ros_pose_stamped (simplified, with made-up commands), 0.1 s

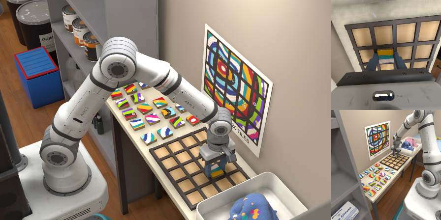R 491 -257 827, 0 0 -100, -100 2 0, 46. Camera -172 -1079 2057, 37 64 -68, 87 -50 0
pose: {position: {x: 0.4913, y: -0.2574, z: 0.8266}, orientation: {x: 0.698, y: -0.716, z: 0.001, w: 0.001}}
gripper: {position: 0.0464}

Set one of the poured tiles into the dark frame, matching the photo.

gripper: {position: 0.0559}
